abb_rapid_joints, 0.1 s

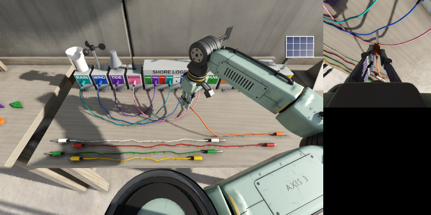R joints 77 97 -80 118 100 -91 5, 644 -112 100, 7 5 -100, 60 -80 0, 14. Torso joints 619. Base. Head 0 50. Camera 233 0 563, 64 0 -77, 0 -100 0
MoveAbsJ [77.1,96.6,-80.1,118.2,100.3,-90.6,5.1], vmax, fine, tool0;
g_MoveTo 13.6;
Set_torso [618.7];
Set_base [0.0,0.0,0.0];
Set_head [-0.1,50.4];

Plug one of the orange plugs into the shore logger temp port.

MoveAbsJ [74.8,97.1,-81.4,112.8,99.1,-90.4,12.4], vmax, fine, tool0;
g_MoveTo 0.0;
Set_base [-0.1,0.0,0.0];
